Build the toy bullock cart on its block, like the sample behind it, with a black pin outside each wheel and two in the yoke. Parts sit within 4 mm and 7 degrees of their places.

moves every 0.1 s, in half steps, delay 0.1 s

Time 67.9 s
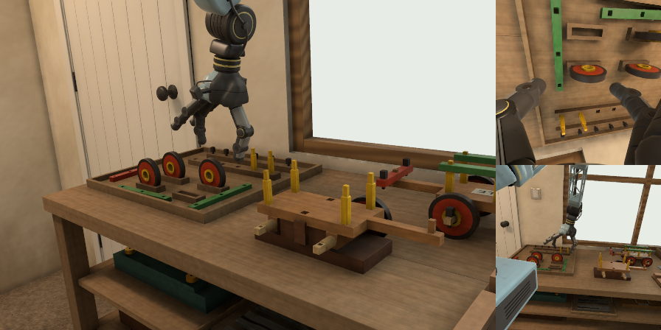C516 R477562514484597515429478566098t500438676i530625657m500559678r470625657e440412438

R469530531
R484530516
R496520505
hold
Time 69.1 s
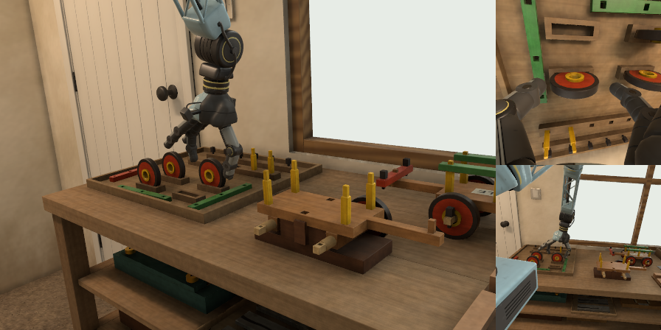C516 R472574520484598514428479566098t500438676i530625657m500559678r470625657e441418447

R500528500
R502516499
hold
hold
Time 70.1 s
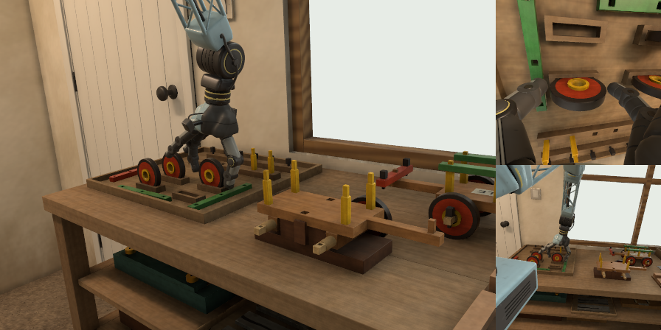C516 R472579520484598513428479566091t500441676i530625657m500555678r470625657e444422449

Rt500502500m500495500
Rt500503500m500495500
Rt500503500m500495500
Rt500504500m500495500
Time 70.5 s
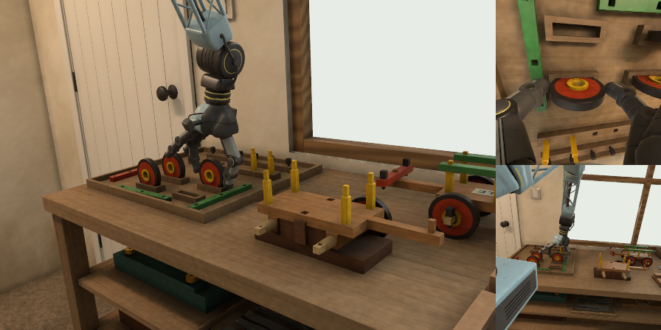C516 R472579520484598513428479566084t500443676i530625657m500550678r470625657e444422449

Rt500500499m500500499
Rt500505500i500498502m500492499r500498502
Rt500512499i500495505m500481497r500493506
Rt500519499i500493506m500471495r500493506
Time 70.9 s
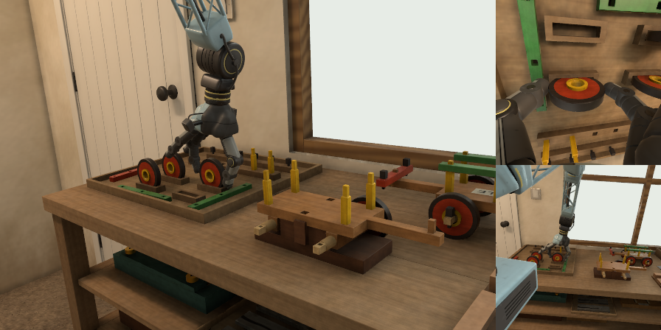C516 R472579520484598513428479566080t500445676i530624658m500548678r470624658e444422449

R500500500t500518498i500492506r500492506
Rt500520498i500492506m500471494r500492506
Ri500492506r500492506
Ri500492505r500492505
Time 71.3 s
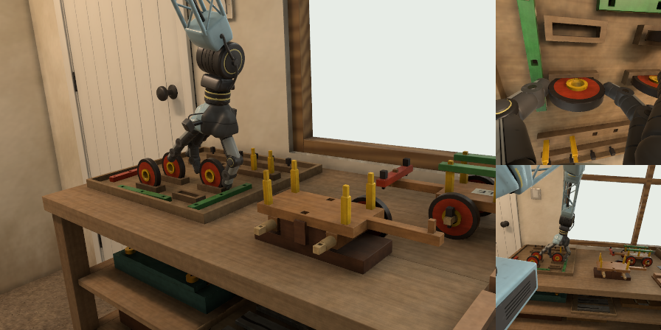C516 R472579520484598513428479566077t500446676i530614665m500547678r470614666e444422449

Ri500492505r500492505
Ri500492505r500492505
R500488500i500492505r500492505
R500470500i500492505r500492504
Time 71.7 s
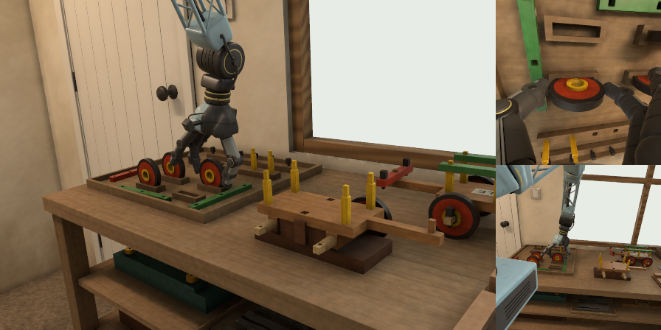C516 R472579520484598513428479566077t500446676i530605672m500547678r470604672e444422449

R500454500
R500444500
R506442483i500499500r500497501
R514444460501502502500
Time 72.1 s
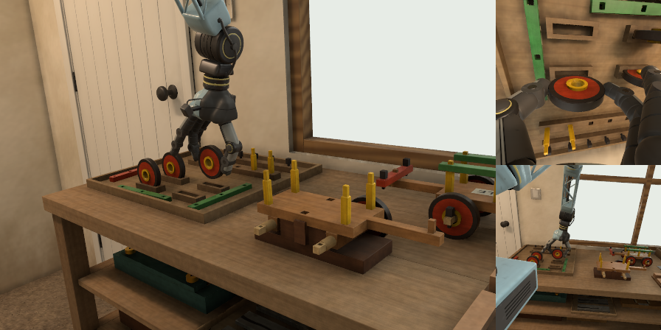C516 R472570520484598513428479566077t500446676i530598676m500547678r470597675e441417447

R527444433504502503500
R535442410505500504500i500498500
R542442394506500506500
R543442387506500506500i500497501
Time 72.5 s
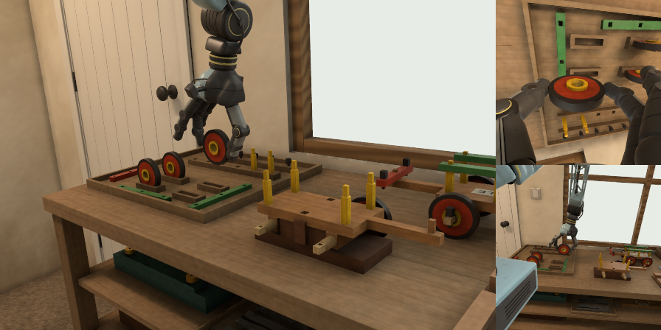C516 R478558505483597516429477566077t500447676i530596676m500547678r470595676e438409434

R545448383506500506500e491478409
R545452383504500507500
R547458382505502509500
R548462380507502508500
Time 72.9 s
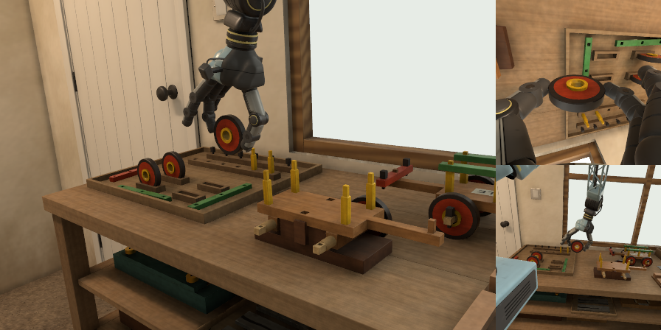C516 R487547481479596520430471565077t500446676i530594676m500547678r470595676e436404414

R547468378507500508500
R548472377506500506500
R548480377506500506500
R547488375506502506500
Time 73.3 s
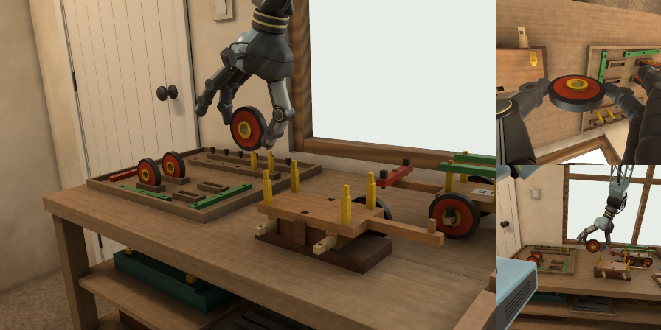C516 R497540455474593525432464564077t500446676i530594676m500547678r470595676e435404396

R547500375505502509500
R548514377505500509500
R548532380506500506500
R543550384506500506500
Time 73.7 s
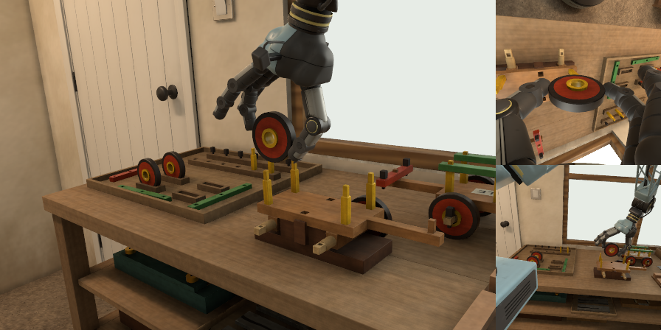C516 R506541429469591529434458562077t500446676i530594676m500547678r470595676e437411381

R538574399505502504500
R532594418505502504500
R523604442505500504500
R515604462502500503500
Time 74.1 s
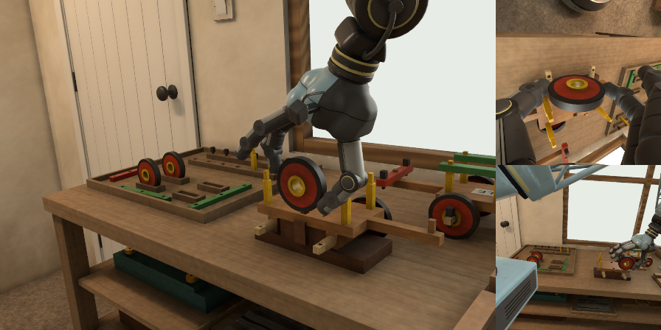C516 R514557409466588533436452561077t500446676i530594676m500547678r470595676e444427370

R509594479501500502500
R504580491501500502500
R501560497
R498542501
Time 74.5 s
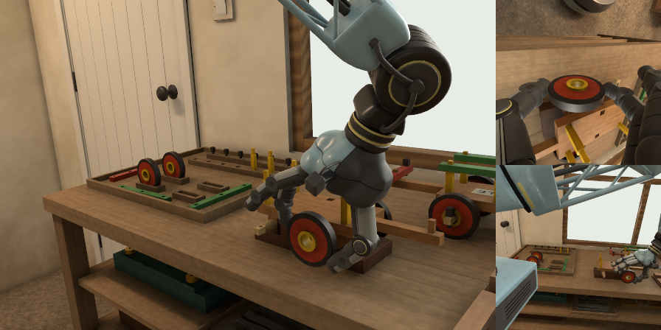C516 R516576405463586535438449560077t500446676i530594676m500547678r470595676e451443366

R501522502
R500508500
hold
hold
